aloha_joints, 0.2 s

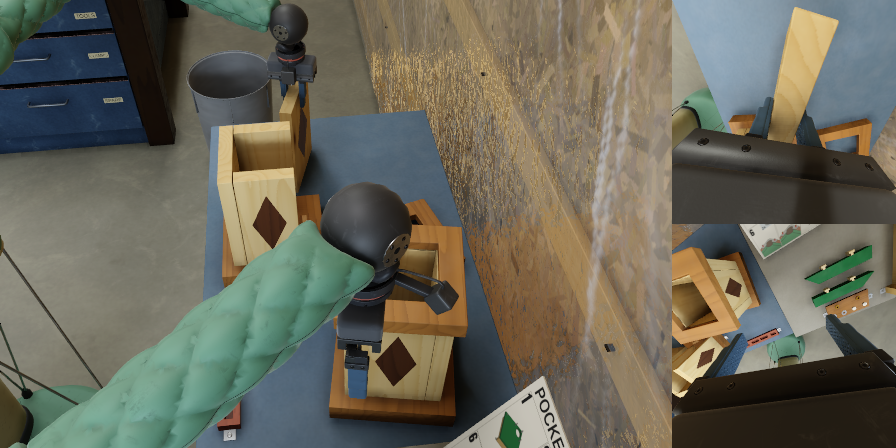R joints 104 36 -90 86 -80 98 -130, 871 -172 512, 0 0 -100, 0 -100 0, 110. L joints 109 87 -121 103 88 -78 -77, 624 686 229, 0 0 -100, 100 -5 0, 30. Torso joints 711. Camera 901 -590 1175, -10 67 -73, 99 12 -2
[1.908, 1.517, -2.107, 1.794, 1.542, -1.368, -1.346, 0.27, 1.807, 0.630, -1.578, 1.496, -1.394, 1.712, -2.263, 1.00, 0.711]

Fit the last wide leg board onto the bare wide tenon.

[1.920, 1.520, -2.082, 1.802, 1.548, -1.404, -1.325, 0.00, 1.808, 0.632, -1.578, 1.498, -1.393, 1.711, -2.263, 1.00, 0.711]
